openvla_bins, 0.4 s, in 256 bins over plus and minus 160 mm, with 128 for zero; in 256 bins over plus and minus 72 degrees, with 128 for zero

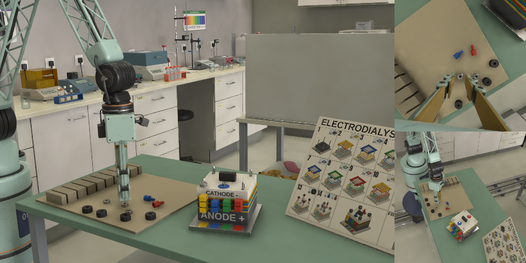R -218 176 1384, 3 97 23, 23 22 -95, 33. Base. Camera 1397, -3 -97 -23

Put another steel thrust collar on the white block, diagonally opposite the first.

129 143 132 128 128 128 44 128 128 128
